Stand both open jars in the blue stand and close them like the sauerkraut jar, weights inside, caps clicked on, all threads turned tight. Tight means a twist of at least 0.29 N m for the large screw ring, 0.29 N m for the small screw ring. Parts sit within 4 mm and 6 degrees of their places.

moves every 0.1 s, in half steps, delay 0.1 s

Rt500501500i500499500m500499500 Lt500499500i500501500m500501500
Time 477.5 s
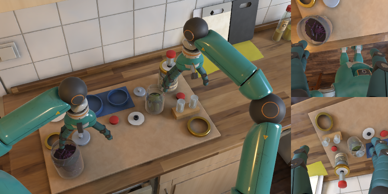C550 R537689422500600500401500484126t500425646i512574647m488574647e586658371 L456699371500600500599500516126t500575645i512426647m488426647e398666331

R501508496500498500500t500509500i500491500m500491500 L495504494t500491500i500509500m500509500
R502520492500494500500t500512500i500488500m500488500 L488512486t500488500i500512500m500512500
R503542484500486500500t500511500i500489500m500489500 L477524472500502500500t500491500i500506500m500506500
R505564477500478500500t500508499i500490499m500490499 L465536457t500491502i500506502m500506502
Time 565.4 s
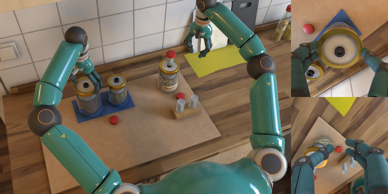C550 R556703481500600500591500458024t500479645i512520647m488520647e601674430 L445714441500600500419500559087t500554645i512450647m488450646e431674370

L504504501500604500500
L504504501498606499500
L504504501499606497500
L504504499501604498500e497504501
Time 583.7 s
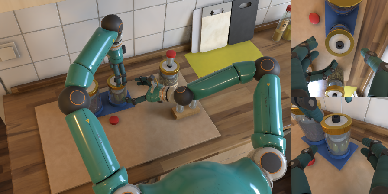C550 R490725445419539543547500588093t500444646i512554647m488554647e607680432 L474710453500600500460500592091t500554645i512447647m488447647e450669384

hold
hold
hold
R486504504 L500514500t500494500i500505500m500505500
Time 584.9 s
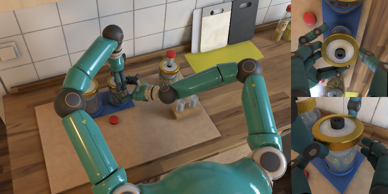C550 R475732451419539543547500588093t500444646i512554647m488554647e593685434 L474721453500600500460500592073t500547645i512458647m488457647e446672384

Lt500501500i500501500m500501500
Lt500495500i500504500m500504500
Lt500488499i500508499m500508499
Lt500484499i500511499m500511499
Li500511499m500511499
Lt500484499i500513499m500513499
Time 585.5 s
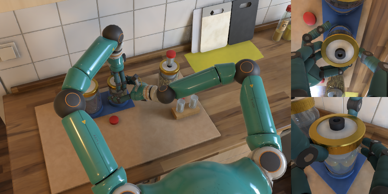C550 R475732452419539543547500588093t500444646i512554647m488554647e593685434 L474721453500600500460500592070t500545645i512459647m488459647e446672384

hold
R500498500t500505500i500495500m500495500 L500496500t500474496i500521497m500521497
L500490500t500461490i500530493m500530493
R500498500t500505500m500495500 L500484500t500460489i500531493m500531493
Ri500495500m500495500 L502480501t500459488i500532492m500532492
Rt500502500i500495500m500495500 L503482499
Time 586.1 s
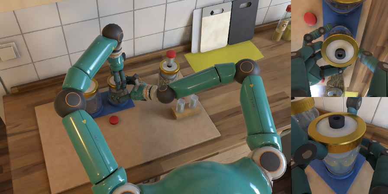C550 R475732452419539543547500588083t500449646i512549647m488549647e593685434 L474719453500600500460500592067t500544645i512460647m488459647e447671384

Rt500502500i500495500m500495500 L501486498
Rt500503500i500495500m500495500
Rt500504500i500495500m500495500 L500494500
Rt500499500i500499500m500501500
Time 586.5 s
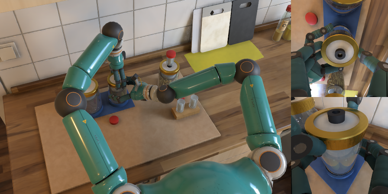C550 R475732452419539543547500588077t500451646i512544647m488545647e593685434 L474718453500600500460500592067t500543645i512460647m488459647e447671384

Rt500514499i500490499m500489499
Rt500529496i500478497m500478497
Rt500541490i500469494m500468494
hold
Rt500541489i500467493m500466493
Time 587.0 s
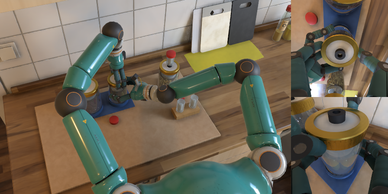C550 R475732452419539543547500588072t500454645i512543646m488544646e593685434 L474718453500600500460500592067t500544645i512460647m488459647e447671384

Rt500540490
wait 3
L500496500502512501500
L500496500502530501500
L500496500500542500500
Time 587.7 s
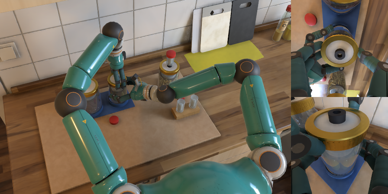C550 R475732452419539543547500588072t500454645i512543646m488544646e593685434 L474718453500600500470500595067t500544645i512460647m488459647e447671384

L501496498500548500500e500500500
L501496498500548500500
L500494500501546498500
L500494500501546498500
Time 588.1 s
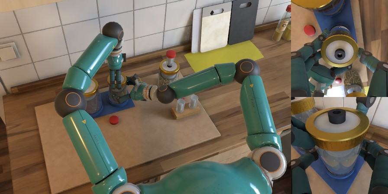C550 R475732452419539543547500588072t500454645i512543646m488544646e593685434 L474718453500600500504500600067t500544645i512460647m488459647e447672385

L500494500502548501500
L501496498502546501500
L501496498500546500500
L501496498500536500500
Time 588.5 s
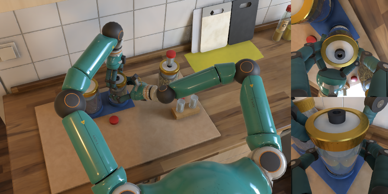C550 R475732452419539543547500588072t500454645i512543646m488544646e593685434 L474718453500600500538500592067t500544645i512460647m488459647e446674385

L501494498500518500500
hold
hold
hold
L500496500501516498500
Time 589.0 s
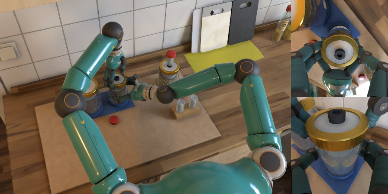C550 R475732452419539543547500588072t500454645i512543646m488544646e593685434 L474718453500600500545500589067t500544645i512460647m488459647e446674385

L500496500501530498500
R500500500500498500500 L501494498502522501500
hold
L501494498
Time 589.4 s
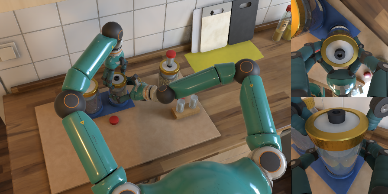C550 R475732452419539544547499588072t500454645i512543646m488544646e592685434 L474718453500600500557500582067t500544645i512460647m488459647e446674385

hold
L501496498500504500500
L501496498500514500500
L501494498500524500500e503496499
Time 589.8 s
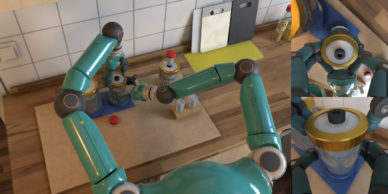C550 R475732452419539544547499588072t500454645i512543646m488544646e592685434 L474718453500600500559500580067t500544645i512460647m488459647e446675385

L501494498500520500500
hold
hold
L501496498500508500500
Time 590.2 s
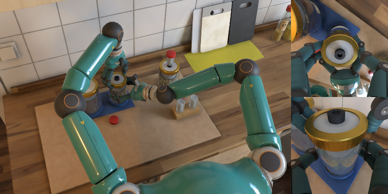C550 R475732452419539545548499588072t500454645i512542646m488543646e592685434 L474718453500600500565500576067t500544645i512460647m488459647e446674385

L501496498500512500500
L501494498500512500500
hold
hold
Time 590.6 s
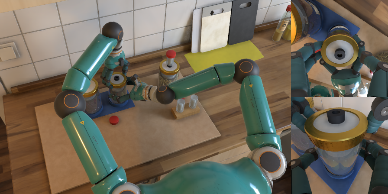C550 R475732452420539545549500587072t500453645i512542646m488543646e592685434 L474718453500600500568500574067t500544645i512460647m488459647e446674385

L501496498
Rt500532494i500476496m500475496 L501496498500504500500
Rt500511500i500491500m500491500 L501496498500500500500
Rt500499500i500501500m500501500 L501496498500496500500
Rt500498500i500502500m500502500 L501494498500498500500
Rt500498500i500503500m500503500
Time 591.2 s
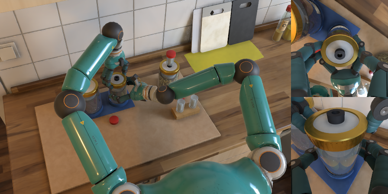C550 R475732452419539544547500588077t500451645i512544646m488545646e592685434 L474718453500600500565500576067t500543645i512460647m488459647e446674385

Rt500497500i500504500m500504500
Rt500491500i500511500m500510500 L500496500500502500500
Rt500492500i500509501m500508501
Rt500497500i500506500
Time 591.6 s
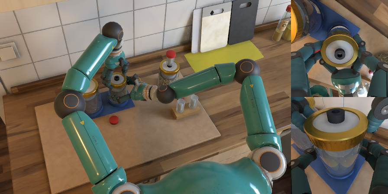C550 R475732452419539543547500589089t500445646i512551646m488551646e593685434 L474718453500600500566500575067t500544645i512460647m488459647e446674385

Ri500502500m500502500
hold
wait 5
R503498499
hold
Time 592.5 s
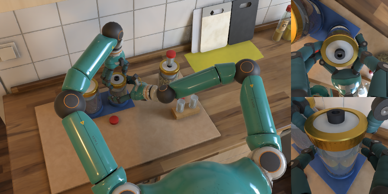C550 R475732452418539543546500589093t500444646i512554647m488555646e593685434 L474718453500600500566500575067t500544645i512460647m488459647e446674385

hold
hold
R508496494 L501500498t500466492i500528494m500528494
R521490488 L501506498t500472495i500523496m500524496
R531484483 L500510500t500476496i500520496m500521496
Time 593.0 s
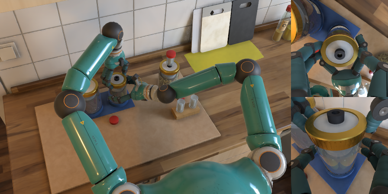C550 R476731451418539543546500589093t500444646i512554647m488555646e595684434 L474718453500600500566500575068t500544645i512460647m488459647e445675385

R535482482 L500510500t500478497i500519497m500519497
R533484483 L501504498500498500500t500480497i500517497
R525490487 Lt500481498i500516498m500517498
R513494494 Lt500482498i500515498
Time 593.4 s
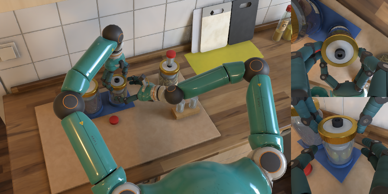C550 R483728447418539543546500589093t500444646i512554647m488555646e602682433 L474720453500600500565500576069t500545645i512460647m488459647e445676385

R503498497 Lm500516498
Lt500482498i500514498m500515498
Lt500483498
L500500500t500487499i500510499m500511499
L500500500500502500500t500496500i500504500m500504500
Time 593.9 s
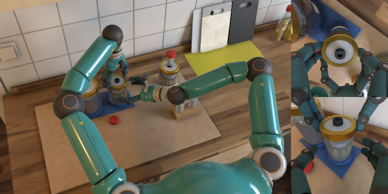C550 R484727447418539543546500589093t500444646i512554647m488555646e602682433 L474720453500600500565500576069t500545645i512460647m488459647e445676385

L500500500500504500500t500501500i500499500m500499500
Lt500502500i500498500m500498500
Lt500503500i500497500m500497500
Lt500504500i500496500m500496500
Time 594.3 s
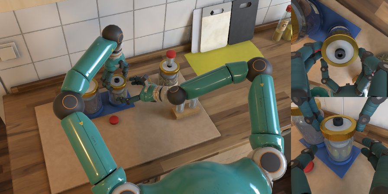C550 R484727447418539543546500589093t500444646i512554647m488555646e602682433 L474720453500600500567500575074t500548645i512457647m488456647e445676385

Lt500509500i500489500m500490500
Lt500506500
hold
hold
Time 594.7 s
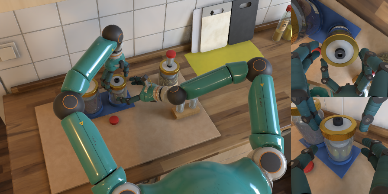C550 R484727447418539543546500589093t500444646i512554647m488555646e602682433 L474721453500600500567500575091t500554645i512447647m488447647e445676385

hold
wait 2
R514492494 L500486500t500496500i500501500m500501500
R531484487499502496500e525472487 L503472499500502500500t500487500i500510500m500510500
R559478487500506485500e536444472 L506460494500504500500t500487500i500511500m500511500
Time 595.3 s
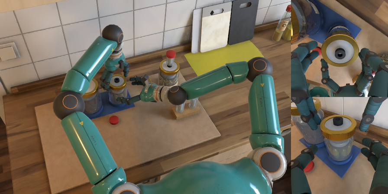C550 R486726446419539543547500588093t500444646i512554647m488555646e605679432 L474719453500600500567500575089t500553645i512447647m488447647e446675385

R583476489502510475500e552434462 L511458485499506502500t500491500i500511500m500511500
R597476491502512467500e564452464 L524478464499512502500t500496500i500511500m500511500
R602478495501512465500e570476470 L537506443497520501500t500498500i500504500m500505500
R604478495501510465500e573494475 L529530428497524501500t500496500i500505500m500505500
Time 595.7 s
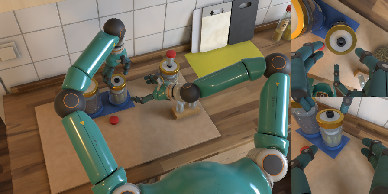C550 R505722444431553549552489585093t500444646i512554646m488555646e618669425 L478713447499600500572501569064t500542646i512461647m488461647e444672382

R604478497498510466500e571508481 L512542424499524502500t500496500
R606478498496510465500e567512480 L486554426497524503500t500499500
R605480500494508467500e564514478 L468560437497524503500t500494499i500506499m500506499
R607478501491506468500e564512472 L459568449497524501500t500497499i500502499m500502499
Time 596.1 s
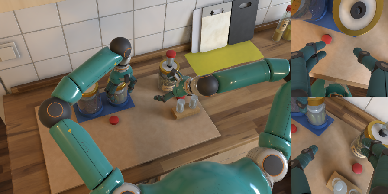C550 R528717443450568553554477581093t500444646i512554646m488555646e633672420 L478723431497600499583503555058t500538646i512463647m488464647e432675373

R606480502489506469500e559514473 L462566463496522501500t500499500i500500499m500500499
R606478502486506472500e555516471 L474552477496516501500i500498500m500498500
R606480504483504474500e552512468 L488534490498510499500
R608480505481504475500e550516470 L497518497500506500500
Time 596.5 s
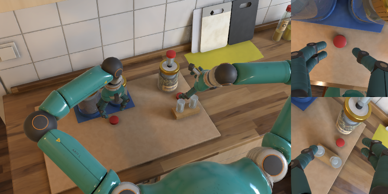C550 R552713443468582548552473581093t500444646i512554646m488555646e646675413 L471735424496600498590505542055t500536645i512465646m488465646e426680368

R606478504478502476500e541522475
R606480504474502477500e537520476
R606480504471502478500e531512476
R606480504471502480500
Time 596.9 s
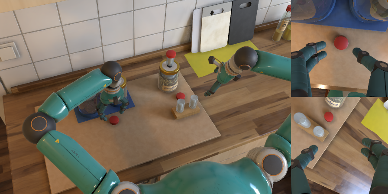C550 R575709443483593533548479585093t500444646i512554646m488555646e655679407 L471737424496600498591505541055t500537645i512464646m488465646e425680368

R607482507468500481500
R604482508468500483500
R595482505469502484500
R572488504476502488500
